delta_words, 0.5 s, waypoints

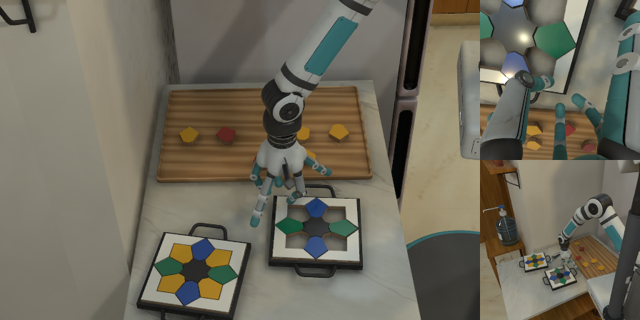R 43 1086 1100, -2 100 1, -67 -2 74, 41, tips 0 -28 146, 113 -36 129, 17 23 146, -17 23 146, -110 -36 132. Base. Camera 1138, -3 67 74, 100 4 0

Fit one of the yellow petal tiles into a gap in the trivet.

R left 129 up 15 away 143 ccw 21 tipright 1 open 12t500494500i500500500m503505500r496505500l496499496 B500500500
